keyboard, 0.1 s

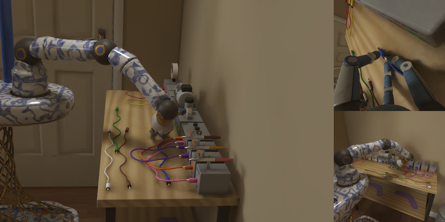R 12 645 1493, -9 64 76, 5 77 -64, 16, tips 0 -32 146, 3 1 148, -13 2 148. Base. Camera 660, 2 35 94, 100 -6 0

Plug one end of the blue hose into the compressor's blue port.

> x1
